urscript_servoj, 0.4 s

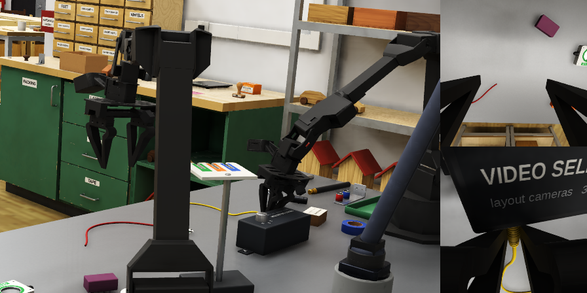R joints 54 5 125 -15 33 73, 304 -186 36, 29 15 -95, 10 98 19, 10. L joints 41 15 77 -5 90 39, 392 201 190, 3 9 -100, 4 100 9, 66. Camera -430 1136 479, 54 -82 -20, -82 -56 9
servoj([0.9400, 0.0842, 2.1885, -0.2619, 0.5845, 1.2688]) # right
rq_move(215) # right
servoj([0.7218, 0.2555, 1.3511, -0.0846, 1.5681, 0.6846]) # left
rq_move(0) # left

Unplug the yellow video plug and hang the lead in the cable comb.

servoj([1.0069, 0.2045, 2.0025, -0.3421, 0.9083, 1.3079]) # right
rq_move(254) # right
